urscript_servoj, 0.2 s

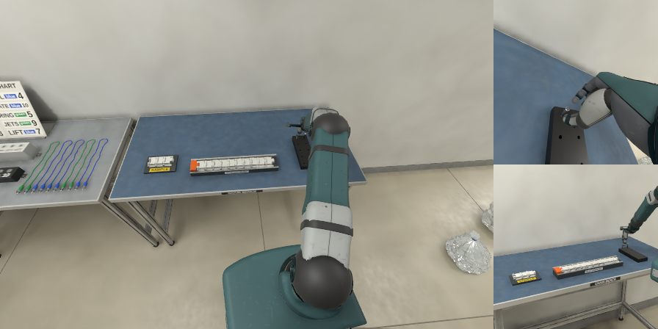R joints 23 69 64 3 11, 765 -276 937, 18 5 -98, 84 -53 12, 17, tips 15 24 125, 15 70 126, 6 43 74. Torso joints 768. Base. Camera 13 159 1713, 60 -12 -79, -19 -98 0
servoj([0.4016, 1.1999, 1.1188, 0.0455, 0.1990])
rq_move(210)
set_thumb([0.015, 0.024, 0.125])
set_index([0.015, 0.070, 0.126])
set_middle([0.006, 0.043, 0.074])
set_torso([0.768])
set_base([0.000, 0.000, 0.0000])

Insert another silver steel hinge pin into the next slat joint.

servoj([0.3977, 1.2362, 1.0842, 0.0426, 0.2015])
rq_move(231)
set_thumb([0.015, 0.030, 0.125])
set_index([0.015, 0.065, 0.126])
set_base([0.000, 0.000, 0.0001])
